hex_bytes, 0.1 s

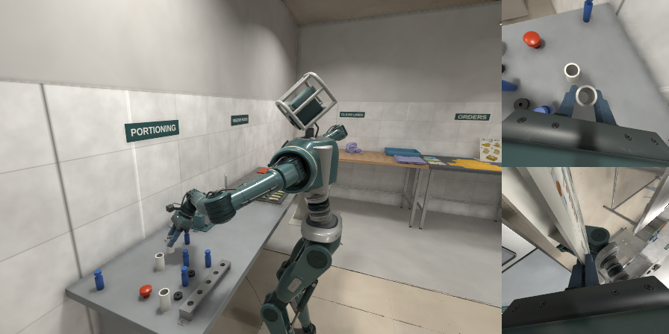R 349 451 1463, 13 68 -72, 80 -50 -33, 2. L -333 548 872, -49 82 -30, -52 0 85, 31. Base. Camera 638, 0 25 97, 100 -1 0

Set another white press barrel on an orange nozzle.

800800800800800800FF48428C674877A8178AAC2A800800800
